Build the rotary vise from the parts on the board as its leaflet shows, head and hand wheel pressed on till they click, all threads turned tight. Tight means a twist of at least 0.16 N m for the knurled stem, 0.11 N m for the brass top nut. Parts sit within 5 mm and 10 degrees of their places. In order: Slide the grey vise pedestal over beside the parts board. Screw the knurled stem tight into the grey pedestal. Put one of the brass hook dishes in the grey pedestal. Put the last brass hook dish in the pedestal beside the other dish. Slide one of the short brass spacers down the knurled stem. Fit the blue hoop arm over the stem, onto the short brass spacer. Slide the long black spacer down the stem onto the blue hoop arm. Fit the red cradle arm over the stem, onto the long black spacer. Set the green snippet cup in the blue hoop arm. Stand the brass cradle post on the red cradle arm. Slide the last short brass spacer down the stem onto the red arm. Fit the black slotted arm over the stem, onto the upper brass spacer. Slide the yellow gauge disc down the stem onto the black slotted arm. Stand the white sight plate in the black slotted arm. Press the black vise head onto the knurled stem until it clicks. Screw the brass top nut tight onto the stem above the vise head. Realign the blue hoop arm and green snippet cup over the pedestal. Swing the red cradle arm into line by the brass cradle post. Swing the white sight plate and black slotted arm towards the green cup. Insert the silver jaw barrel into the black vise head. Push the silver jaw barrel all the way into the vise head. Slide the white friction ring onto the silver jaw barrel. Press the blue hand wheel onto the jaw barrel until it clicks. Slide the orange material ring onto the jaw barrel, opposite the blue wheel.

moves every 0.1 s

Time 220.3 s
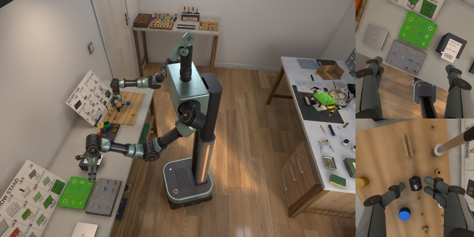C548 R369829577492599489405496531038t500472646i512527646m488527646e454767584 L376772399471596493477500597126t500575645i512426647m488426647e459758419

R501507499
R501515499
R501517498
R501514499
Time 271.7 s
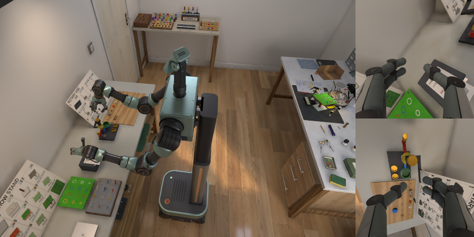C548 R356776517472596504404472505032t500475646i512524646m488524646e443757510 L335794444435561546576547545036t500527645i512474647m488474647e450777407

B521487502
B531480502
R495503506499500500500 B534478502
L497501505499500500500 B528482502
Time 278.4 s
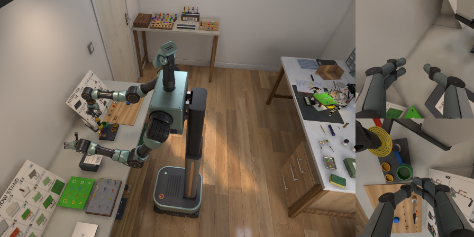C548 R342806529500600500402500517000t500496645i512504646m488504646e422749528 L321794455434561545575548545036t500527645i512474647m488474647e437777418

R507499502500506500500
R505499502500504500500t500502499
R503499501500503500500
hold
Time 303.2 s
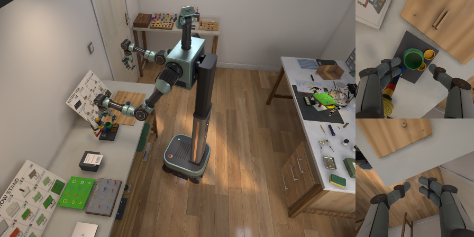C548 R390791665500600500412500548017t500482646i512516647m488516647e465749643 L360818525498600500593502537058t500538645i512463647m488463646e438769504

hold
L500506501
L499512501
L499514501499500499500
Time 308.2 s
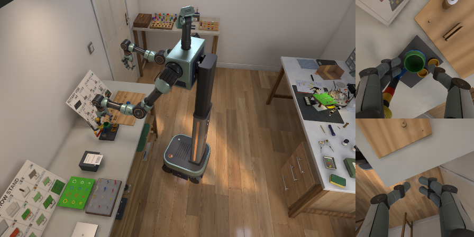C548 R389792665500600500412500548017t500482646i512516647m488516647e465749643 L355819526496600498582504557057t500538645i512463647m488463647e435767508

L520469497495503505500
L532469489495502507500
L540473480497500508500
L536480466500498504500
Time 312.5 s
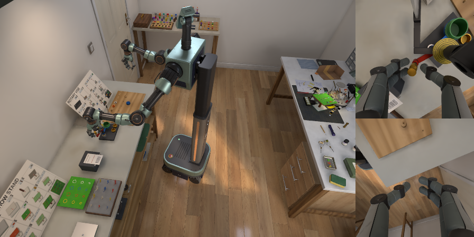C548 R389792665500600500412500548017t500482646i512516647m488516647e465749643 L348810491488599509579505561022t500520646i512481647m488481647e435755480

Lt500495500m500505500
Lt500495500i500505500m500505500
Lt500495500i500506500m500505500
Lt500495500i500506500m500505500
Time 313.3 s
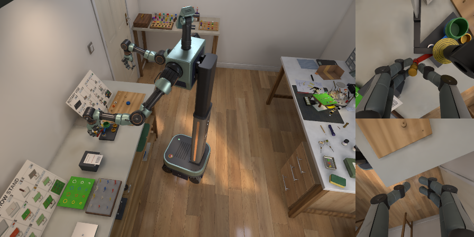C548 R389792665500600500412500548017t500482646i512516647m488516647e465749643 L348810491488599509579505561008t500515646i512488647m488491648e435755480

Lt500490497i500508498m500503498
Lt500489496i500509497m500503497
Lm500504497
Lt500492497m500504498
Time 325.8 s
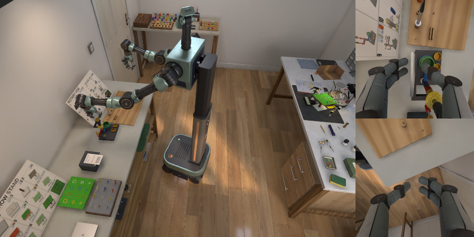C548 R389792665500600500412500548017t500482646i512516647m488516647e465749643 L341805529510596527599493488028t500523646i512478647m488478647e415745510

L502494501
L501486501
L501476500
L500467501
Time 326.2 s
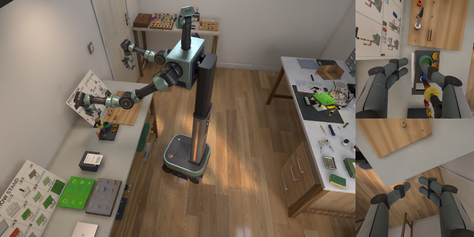C548 R389792665500600500412500548017t500482646i512516647m488516647e465749643 L341798529510596527599493489028t500523646i512478647m488478647e415745510

L503463503505497502500
L510463505513491504500
L520469510520486504500
L529478518524484504500
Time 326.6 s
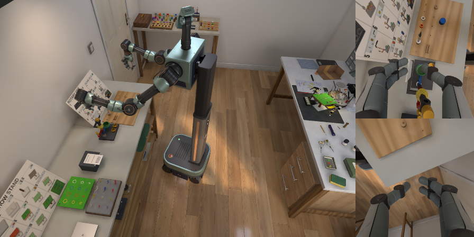C548 R389792665500600500412500548017t500482646i512516647m488516647e465749643 L345784533500588547600499502028t500523646i512478647m488478647e421750499

L532492526526484504500
L529514531527483504500
L523533532528483505500
L516545529528482508500
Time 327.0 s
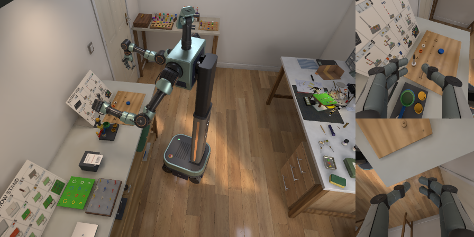C548 R390791665500600500412500548017t500482646i512516647m488516647e465749643 L356791546479564574596501527028t500523646i512478647m488478647e442761481

L510551524527482510500
L506553518525483511500
L503552515522483512500
L501550512518485511500
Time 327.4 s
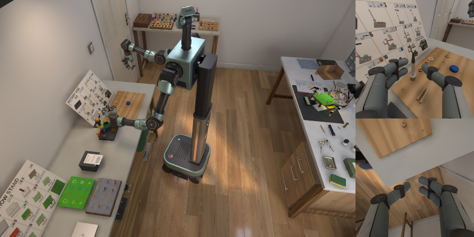C548 R389791665500600500412500548017t500482646i512516647m488516647e465749643 L357813554452530583587502550028t500523646i512478647m488478647e459774486

L500548510515488510500
L499540508512491508500
L499528505509494505500
L500516502505496503500
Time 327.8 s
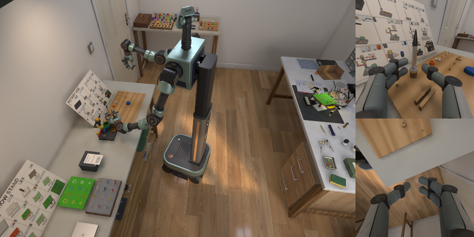C548 R389792665500600500412500548017t500482646i512516647m488516647e465749643 L356828557440511580580500560028t500523646i512478647m488478647e458779501

hold
L502500500500500500500
hold
Lt500499500i500501500m500501500
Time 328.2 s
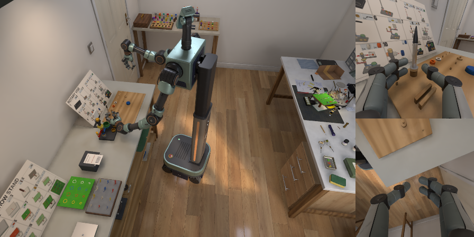C548 R390791665500600500412500548017t500482646i512516647m488516647e465749643 L356829557440510579580500560028t500523646i512478647m488478647e457779502

L497498505t500497499i500503499m500503499
L491499512t500493498i500505499m500505499
L488499516499500499500t500497499i500502499m500502499
L489500515t500501500i500499500m500500501
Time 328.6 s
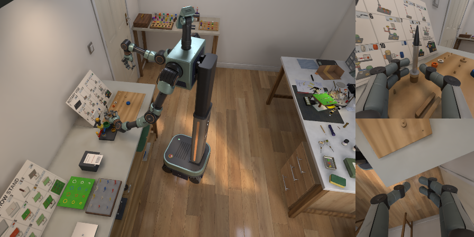C548 R389792665500600500412500548017t500482646i512516647m488516647e465749643 L352829562440511579580500560020t500518644i512482646m488481646e453778506

L494500511t500503501
L499499505i500499501
hold
hold
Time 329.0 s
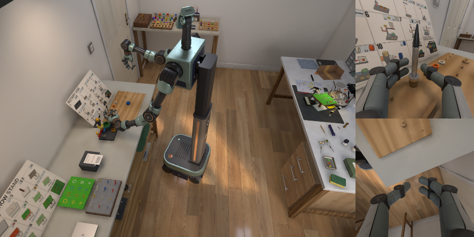C548 R389792665500600500412500548017t500482646i512516647m488516647e465749643 L350829564440511579580500560024t500521645i512480647m488480647e451778509

Lm500500499
L501499500
Lt500496501i500506500m500506500
Lt500496500m500505500
Lt500495500i500506500
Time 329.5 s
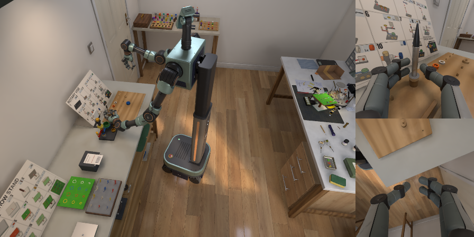C548 R389792665500600500412500548017t500482646i512516647m488516647e465749643 L350829564440511579580500560017t500518646i512484647m488484647e451778509

Lt500494500i500506500m500505500
Li500506500m500505500
Lt500495500i500506500m500505500
Lt500499499i500502499m500501499
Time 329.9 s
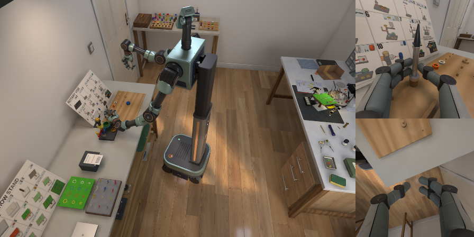C548 R389792665500600500412500548017t500482646i512516647m488516647e465749643 L350829563440511579580500560009t500514646i512489648m488487647e451778509

Lt500486494i500510495m500509496
Lt500476486i500519490m500518491
Lt500469481i500524487m500524488
Lt500471482
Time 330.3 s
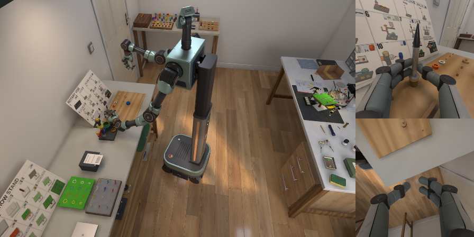C548 R389792665500600500412500548017t500482646i512516647m488516647e465749643 L350829564440511579580500560005t500511645i512490646m488489646e451778509

Lt500472483
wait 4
L501497500
L501489500
L502480498499501500500
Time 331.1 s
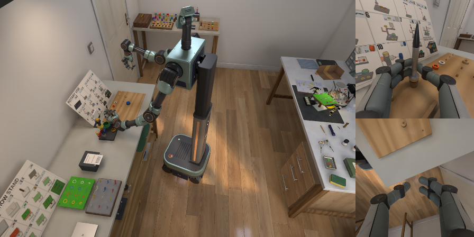C548 R389792665500600500412500548017t500482646i512516647m488516647e465749643 L350828564440511579580500560005t500511644i512490646m488489646e452778508

L508474493495502498500
L513471488491503497500
L520473480485505495500
L525477471480507493500
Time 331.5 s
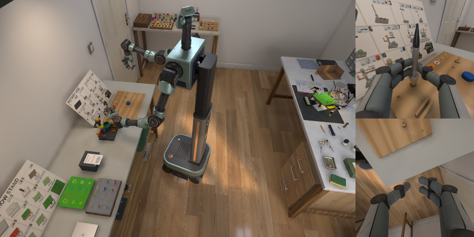C548 R389792665500600500412500548017t500482646i512516647m488516647e465749643 L355818558445525579583504556005t500511644i512490646m488489646e462778494

L527479465476508492500
L525480461472509492500
L522482459469510492500
L519483458468510493500
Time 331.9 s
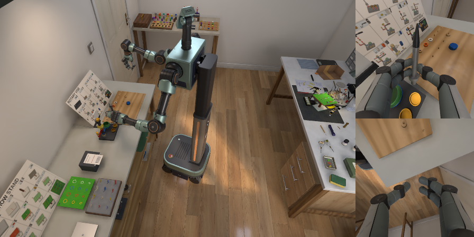C548 R389791665500600500412500548017t500482646i512516647m488516647e465748643 L366811541459562567590515541005t500511644i512490646m488489646e463765471

L515483458468510494500
L511484456468511495500
L506484453467511496500
L502484451467510498500
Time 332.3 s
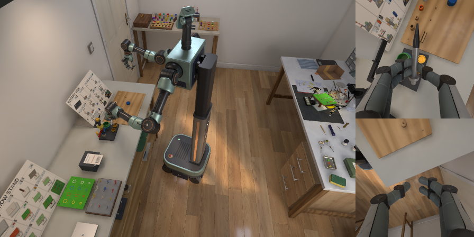C548 R389792665500600500412500548017t500482646i512516647m488516647e465748643 L370805521472590535596523517005t500511644i512490646m488489646e456752460

L496484448467510499500
L490485447470509500500
L483485445476507500500
L476485447486504500500t500473484i500524487
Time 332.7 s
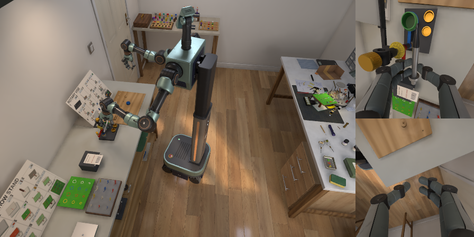C548 R389792665500600500412500548017t500482646i512516647m488516647e465749643 L365799497474596498596526494005t500511644i512490646m488489646e451748460

L470486451493502500500
L467488459
L472491475
L483494496
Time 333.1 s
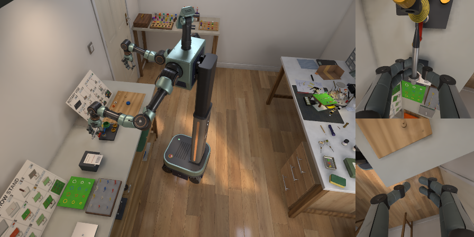C548 R389791665500600501412500548017t500482646i512516647m488516647e465749643 L352794479474596492596525490005t500511644i512490646m488489646e444746463

L493496509
L500497509
hold
hold
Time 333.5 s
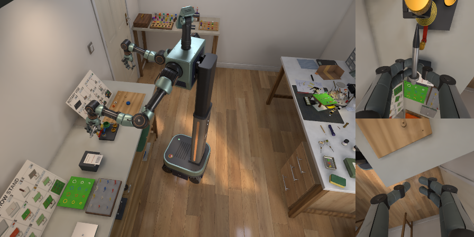C548 R389792666500600500412500548017t500482646i512516647m488516647e465749643 L349794482474596492596526490005t500511644i512490646m488489646e442748467

hold
hold
hold
L501499501
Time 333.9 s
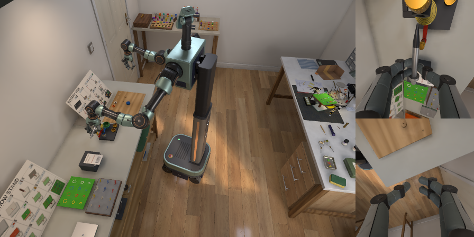C548 R389792665500600500412500548017t500482646i512516647m488516647e465749643 L349794482474596492596526490005t500511644i512490646m488489646e442748467

L501499501
hold
hold
L504499505499499500500
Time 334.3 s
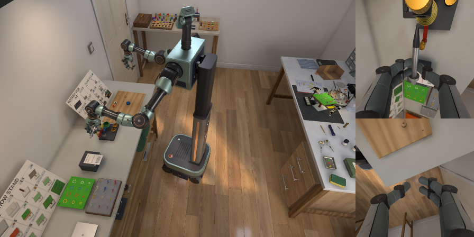C548 R389792665500600500412500548017t500482646i512516647m488516647e465749643 L349794482474596492596526490005t500511644i512490646m488489646e442749467

L506500509498499500500
L506500512
L504499513
L503498514
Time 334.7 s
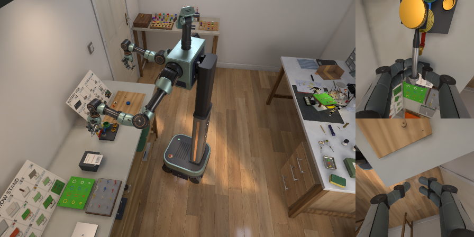C548 R389792665500600500412500548017t500482646i512516647m488516647e465749643 L350795486474596490596525491005t500511644i512490646m488489646e442751469

L503498514
L503498513
L503498513
L503498514
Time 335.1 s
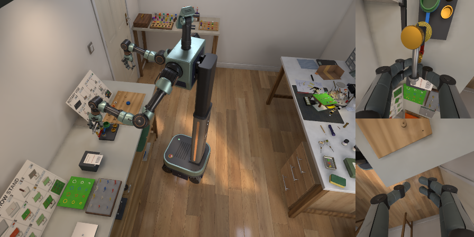C548 R389792665500600500412500548017t500482646i512516647m488516647e465749643 L351795492474596490596525491005t500511644i512490646m488489646e441754473

L503498514
L503498513
L503498511
L502498507
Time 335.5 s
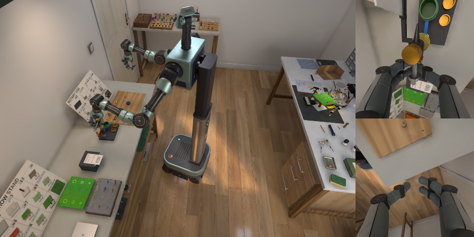C548 R389792665500600500412500548017t500482646i512516647m488516647e465749643 L352795497474596490596525491005t500511644i512490646m488489646e440757477

hold
Lt500474485m500524487
hold
hold
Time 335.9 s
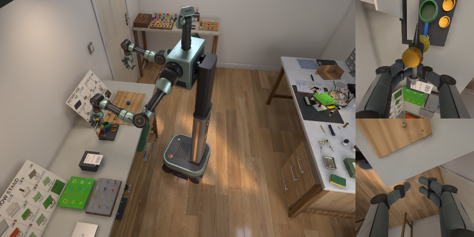C548 R389792665500600500412500548017t500482646i512516647m488516647e465749643 L352795498474596490596525491005t500511644i512490646m488489646e440758477

hold
Lt500486494i500513495m500513495
Lt500499500i500501500m500501500
Lt500501500i500499500m500499500
Lt500502500i500497500m500497500
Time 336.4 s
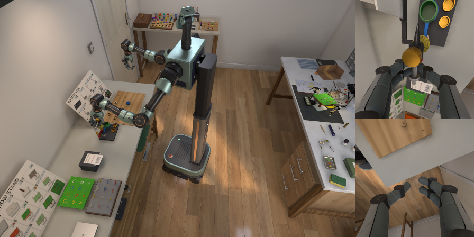C548 R389792665500600500412500548017t500482646i512516647m488516647e465749643 L352795498474596490596525491008t500514645i512488647m488487647e440757477

Lt500503499i500497499m500497499
Lt500508499i500490499m500492499
Lt500511500i500489500m500491500
Lt500508501
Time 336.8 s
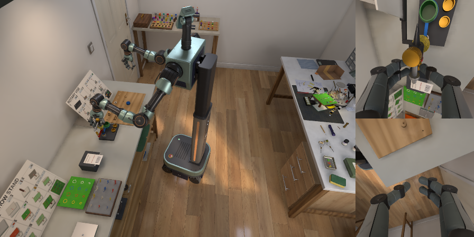C548 R389792665500600500412500548017t500482646i512516647m488516647e465749643 L352795498474596490596525491023t500521645i512481646m488481646e440757477

hold
Li500499500
hold
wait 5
L501499496
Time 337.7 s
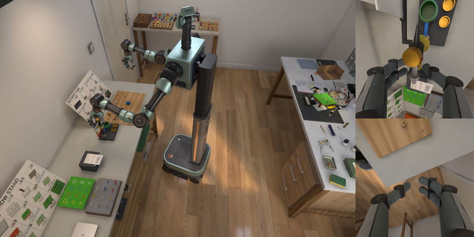C548 R389792665500600500412500548017t500482646i512516647m488516647e465749643 L352795498474596490596525491031t500525646i512477647m488477646e440757477

L501499489
L500498483
L500498480
L500499478
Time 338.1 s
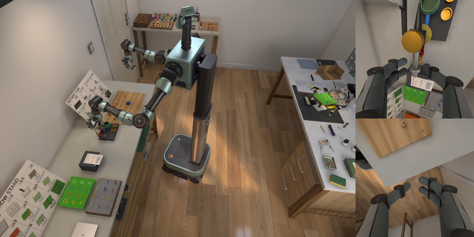C548 R389792665500600500412500548017t500482646i512516647m488516647e465749643 L351795491474596490596525491031t500525646i512477647m488477646e441754472

L500499478
L500498480
L500498483
L500498488
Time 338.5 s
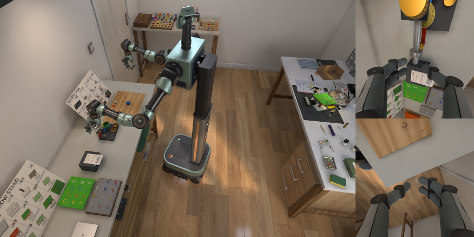C548 R389792665500600500412500548017t500482646i512516647m488516647e465749643 L350795482474596490596525491031t500525646i512477647m488477646e442749467

hold
hold
hold
L497497501500499501500
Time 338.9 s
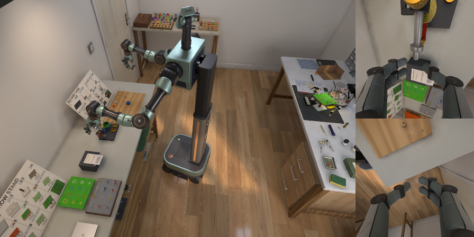C548 R389792665500600500412500548017t500482646i512516647m488516647e465749643 L350795481474596490596525491031t500525646i512477647m488477646e442749467

L492496502
L489496503
L489496504
L494497507
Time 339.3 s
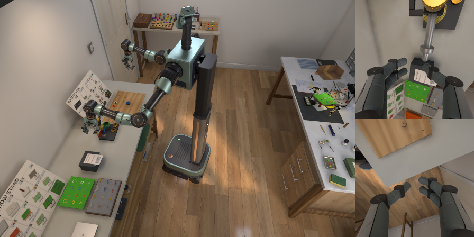C548 R389792665500600500412500548017t500482646i512516647m488516647e465749643 L345794482473596490596526492031t500525646i512477647m488477646e438751472

L499497510
L502497512
L504496513
L504497514
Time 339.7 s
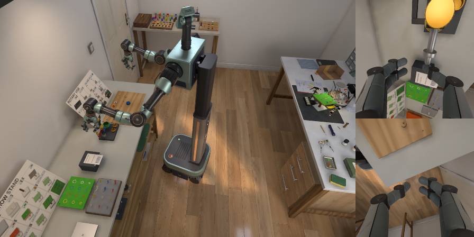C548 R389791665500600500412500548017t500482646i512516647m488516647e465749643 L345793486473596490596526492031t500525646i512477647m488477646e437753475

L503498514
L503497514
L503497514
L503497513
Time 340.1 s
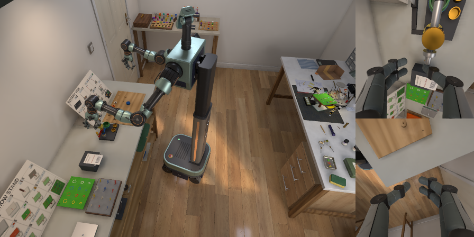C548 R389792665500600500412500548017t500482646i512516647m488516647e465749643 L345792492473596490596526492031t500525646i512477647m488477646e436755478

L503498510
L502498506t500499500
hold
hold
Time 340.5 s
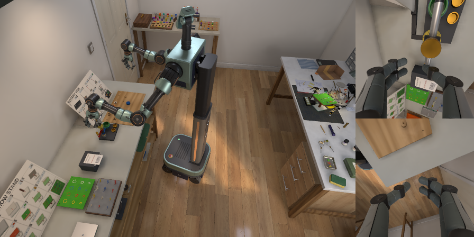C548 R389792665500600500412500548017t500482646i512516647m488516647e465749643 L346792495473596490596526492030t500524646i512477647m488477646e436756480

hold
L503493493t500500499
L505487488
L513479500499502498500
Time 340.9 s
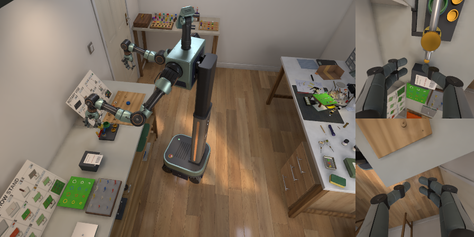C548 R389792665500600500412500548017t500482646i512516647m488516647e465749643 L346790492473596490596526491030t500524645i512477647m488477646e437754477

L521474519498505497500t500501500
L522478541499509498500
L521489556502511499500
L516500562504513498500
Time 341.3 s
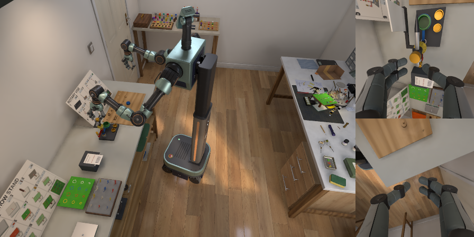C548 R390791665500600500412500548017t500482646i512516647m488516647e465749643 L355782507475596493595523480031t500525645i512477647m488477646e436757482

L509508563505515496500
L501516560505516493500
L496524559503516491500
L490530556501513490500
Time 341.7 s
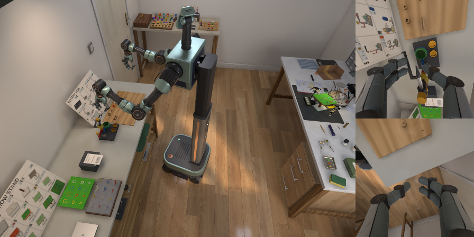C548 R389791665500600501412500548017t500482646i512516647m488516647e465749643 L356789534484599504590516459031t500525645i512477647m488477646e433765506

L485532551499509491500
L482532543498507493500
L482529534497506494500
L485522525497504496500
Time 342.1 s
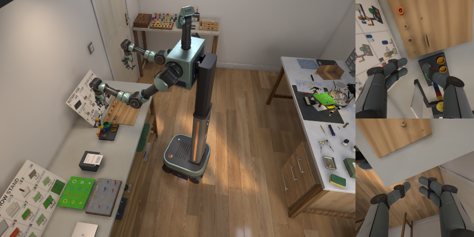C548 R389792666500600500412500548017t500482646i512516647m488516647e465749643 L349804554498600502586503448031t500525645i512477647m488477646e425759529

L489516517498503498500
L494509508
hold
L501499499500500501500
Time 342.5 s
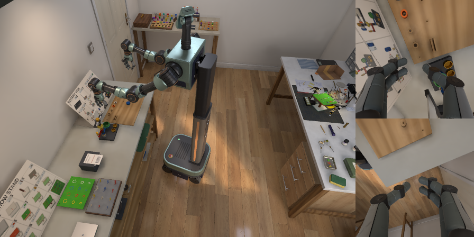C548 R389792665500600500412500548017t500482646i512516647m488516647e465749642 L345808559500600500584500446031t500525645i512477647m488477646e422753534

hold
hold
Lt500505502i500495501m500494502
Lt500520505i500480504m500479504
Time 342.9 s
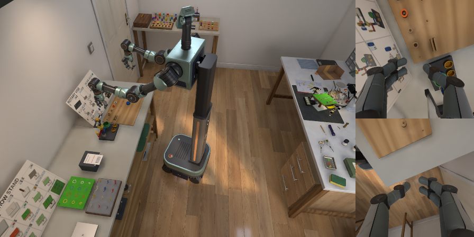C548 R389792665500600500412500548017t500482646i512516647m488516647e465749643 L345808559500600500584500446036t500527646i512474647m488474647e422754534

Lt500535504i500463503m500467503
Lt500541499i500459499m500458499
Lt500533495m500470497
Lt500518496i500482496m500480496
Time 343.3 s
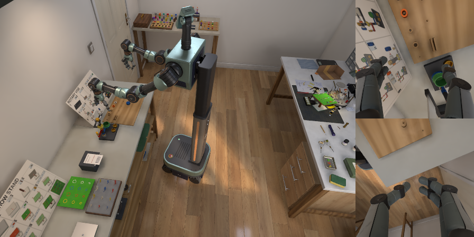C548 R389792665500600500412500548017t500482646i512516647m488516647e465749643 L345808558500600500584500446122t500571647i512432648m488432648e422754534

hold
hold
L502491500t500498500i500502500m500502500
L502482500t500489500i500511500m500511500
